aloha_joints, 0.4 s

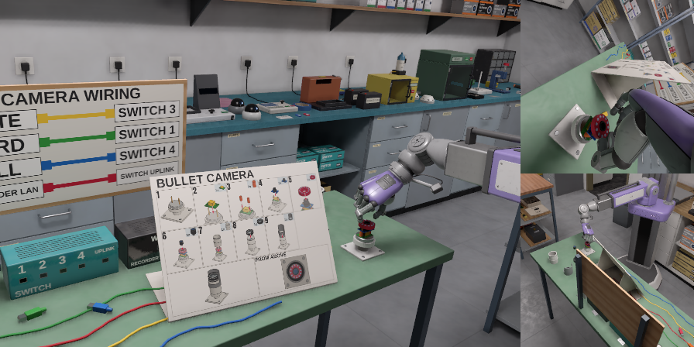R joints 32 84 91 41 -76 -115, 623 -218 86, 31 -13 -94, 37 93 0, 24, tips 16 18 106, 16 78 105, 7 36 87, -9 31 78, -18 32 70. Torso joints 694. Base. Camera 300 890 604, 47 -81 -35, -85 -53 8
[0.560, 1.459, 0.091, 0.720, -1.328, -2.001, 0.26, 0.016, 0.018, 0.106, 0.016, 0.078, 0.105, 0.007, 0.036, 0.087, -0.009, 0.031, 0.078, -0.018, 0.032, 0.070, 0.694, 0.000, 0.000, 0.000]

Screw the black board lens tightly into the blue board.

[0.559, 1.489, 0.090, 0.716, -1.350, -1.981, 0.26, 0.016, 0.018, 0.106, 0.016, 0.079, 0.106, 0.007, 0.036, 0.087, -0.009, 0.031, 0.077, -0.018, 0.032, 0.070, 0.694, 0.000, 0.000, 0.000]
